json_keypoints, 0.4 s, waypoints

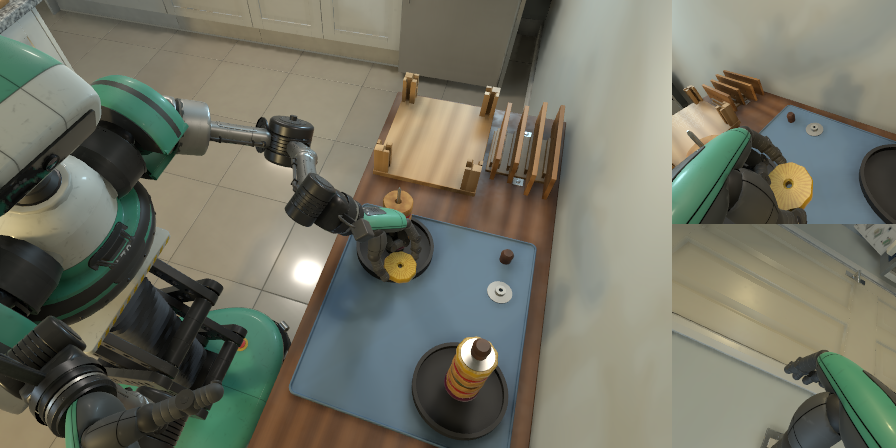R 505 -250 460, 93 32 17, 34 -93 -11, 96, tips 15 -12 123, 21 106 124, 4 106 125, -13 107 122, -28 104 102. L 569 159 145, 35 -23 -91, -56 -83 0, 34, tips 15 -13 125, 15 -80 126, 6 -44 66, -10 -40 59, -22 -41 54. Base. Camera 641 -253 855, -24 53 -82, 94 34 -6
{"right": {"points": [393.2, -288.2, 439.5, 485.2, -195.7, 466.7, 524.8, -304.0, 454.2], "thumb": [14.9, -12.0, 123.1], "index": [21.1, 105.7, 124.2], "middle": [4.0, 106.3, 125.3], "ring": [-12.5, 106.7, 121.6], "little": [-28.1, 104.4, 102.2]}, "left": {"points": [527.6, 187.1, 253.6, 553.8, 136.7, 144.5, 584.3, 181.6, 144.5], "thumb": [15.1, -12.8, 124.6], "index": [15.4, -80.3, 125.7], "middle": [6.5, -43.7, 66.4], "ring": [-10.0, -40.4, 59.5], "little": [-21.7, -40.6, 53.6]}, "base": [0.0, 0.0, 0.000]}

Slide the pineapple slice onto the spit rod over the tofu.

{"right": {"points": [393.1, -288.1, 439.6, 485.0, -195.5, 466.7, 524.6, -303.8, 454.2]}, "left": {"points": [532.9, 235.5, 342.3, 555.2, 186.7, 233.1, 582.7, 215.3, 233.2], "thumb": [16.0, -19.7, 124.0], "index": [16.0, -73.0, 125.3], "middle": [6.5, -44.8, 64.3], "ring": [-10.0, -41.9, 56.9], "little": [-21.5, -41.1, 52.7]}, "base": [0.1, 0.0, 0.000]}
